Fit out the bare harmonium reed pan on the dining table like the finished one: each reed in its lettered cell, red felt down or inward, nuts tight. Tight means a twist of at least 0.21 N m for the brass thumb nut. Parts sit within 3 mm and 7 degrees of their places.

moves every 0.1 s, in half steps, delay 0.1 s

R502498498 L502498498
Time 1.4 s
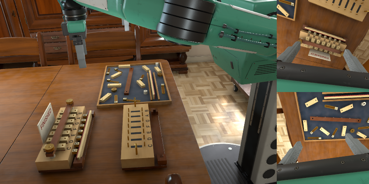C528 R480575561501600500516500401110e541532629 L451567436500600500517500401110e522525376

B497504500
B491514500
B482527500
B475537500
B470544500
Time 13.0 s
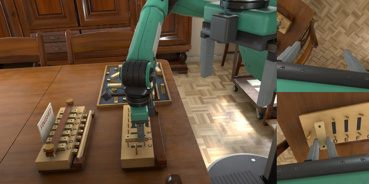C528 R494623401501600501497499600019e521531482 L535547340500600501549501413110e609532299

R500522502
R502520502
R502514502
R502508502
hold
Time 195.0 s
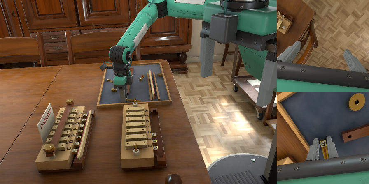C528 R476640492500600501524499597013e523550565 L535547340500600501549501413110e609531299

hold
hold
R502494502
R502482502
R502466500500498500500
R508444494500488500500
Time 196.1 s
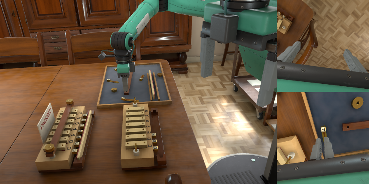C528 R481624487500600501494499600000e524543565 L535547340500600501549501413110e609531299

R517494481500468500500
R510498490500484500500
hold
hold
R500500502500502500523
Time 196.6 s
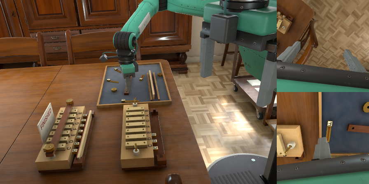C528 R483623484500600501480499598000e523542563 L535547340500600501549501413110e609531299

R494504506500506500500
R488510512500512500500
R475520519500522500500
R467526525500530500500
R473522521500526500500
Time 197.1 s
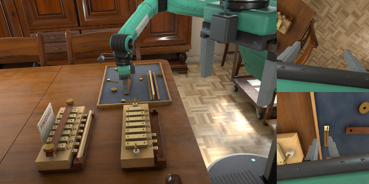C528 R477628488501600501496499600023e523544563 L535547340500600501549501413110e609531299

R484514513498516500500
R492508508498510500500
R496502504
R498500502500502502500
hold
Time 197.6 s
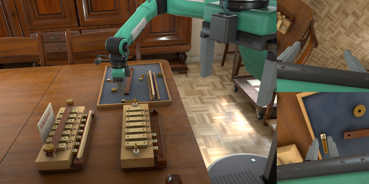C528 R474630489501600500504500600023e523546563 L535547340500600501549501413110e609531299

hold
hold
R502508502
R502520502502500500500
R502530500
R502534500
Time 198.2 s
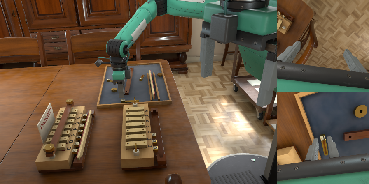C528 R474634489500600501505499600023e522548562 L535547340500600501549501413110e609531299

R502530502
R502522502
R502512500
R502508500
hold
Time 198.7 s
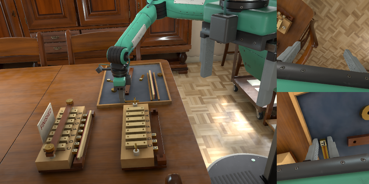C528 R474640489500600501505499600023e522551562 L535547340500600501549501413110e609531299

hold
R500498502500500502477
hold
hold
R502498500
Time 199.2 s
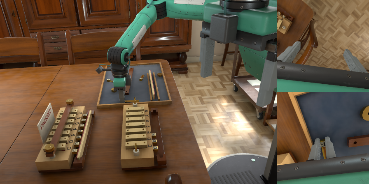C528 R474640489500600501505499600013e522551562 L535547340500600501549501413110e609531299

R502496500
R502484500
R502468502
R504442500500498500500e504468502
R506420498500494498500
R510408492500486500500
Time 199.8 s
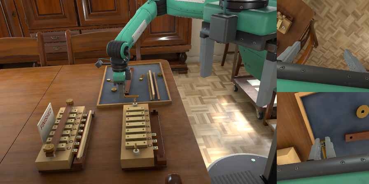C528 R475631489499600501503499600013e522547563 L535547340500600501549501413110e609531299

R516412487500476500500
R521434479500468500500
R521460477500464498500
R521480475500462500500
R521492477500462500500
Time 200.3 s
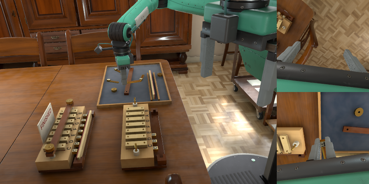C528 R479614484500600501477499597013e524539563 L535547340500600501549501413110e609531299

R523500477500462500500
R523502477500462500500
R523502475498462500500e493498484
R523502475498462500500
R523502477500464500500
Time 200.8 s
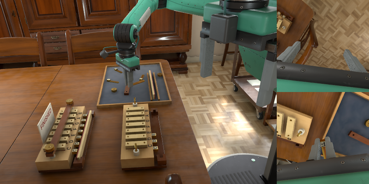C528 R484614477499600500444500583013e522539560 L535547340500600501549501413110e609531299

R523502477500464500500
R523502477500462500500
R523502477500462500500
R523502477500464500500
R523502477500464500500
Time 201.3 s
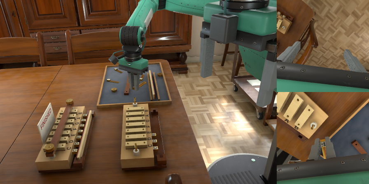C528 R490615470499600500419499558013e520539556 L535547340500600501549501413110e609531299

R523502477498462500500
R523502477498462500500
R523502477500462500500
R521502477500464500500e491500474
R523504477500462500500e493498478
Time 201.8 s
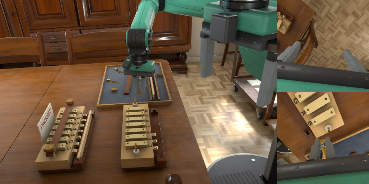C528 R496617462500600500403500522013e518540551 L535547340500600501549501413110e609531299

R523502477500462500500
R523502477500462500500
R523502477500464500500
R523502477498464500500
R521502477498462500500
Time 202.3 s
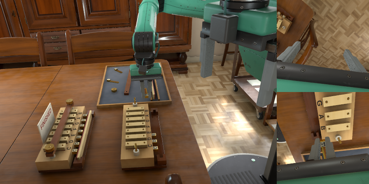C528 R502618455500600499401500487013e516541545 L535547340500600501549501413110e609531300

R521502477500462500500
R523502477500464500500
R523502477500464500500
R523502479500462500500
R523502477500462500500
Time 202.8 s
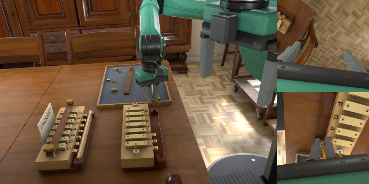C528 R507619449500600500410500456013e515542540 L535547340500600501549501413110e609531300

R523502477500462500500e495498474
R523502477500462500500
R523502477500462500500
R523502477500464500500
R523502477500464500500
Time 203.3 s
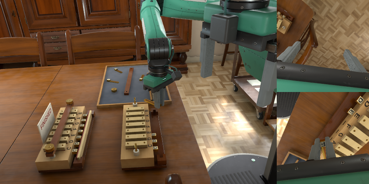C528 R513620441501600500434500425013e513543532 L535547340500600501549501413110e609532300

R523502477500462500500
R523502477500462500500
R521502479500464500500
R521502479500464500500
R523502477498462500500
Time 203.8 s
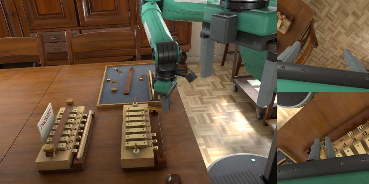C528 R518621435501600501461501408013e512544526 L535547340500600501549501413110e609532300

R523504477498462500500
R523506477500464500500
R521508479500466500500
R517510483500472500500
R512510490500480500500
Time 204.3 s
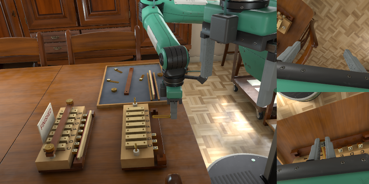C528 R524623429501600500494501400013e512547519 L535548340500600501549501413110e609532300

R508508496500490500500
R504506500500496500500
R502504500
hold
hold
